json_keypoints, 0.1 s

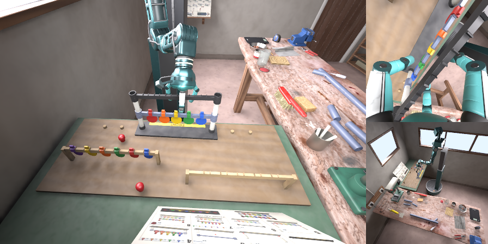R 376 200 194, -8 -7 -99, -97 -21 9, 74, tips 0 -40 152, 46 26 152, -38 22 152. Base. Camera 890 327 612, -69 -16 -71, -23 97 1
{"arm": {"points": [385.2, 208.4, 313.6, 421.7, 209.5, 189.9, 329.7, 189.6, 198.7], "thumb": [0.0, -39.6, 152.1], "index": [45.7, 26.4, 152.3], "middle": [-38.3, 22.1, 152.3]}, "base": [0.0, 0.0, 0.000]}

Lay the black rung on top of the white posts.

{"arm": {"points": [385.1, 208.3, 313.5, 419.0, 208.9, 190.1, 332.2, 190.1, 198.4], "thumb": [0.0, -39.9, 152.5], "index": [41.7, 24.4, 152.3], "middle": [-35.2, 20.3, 152.5]}}
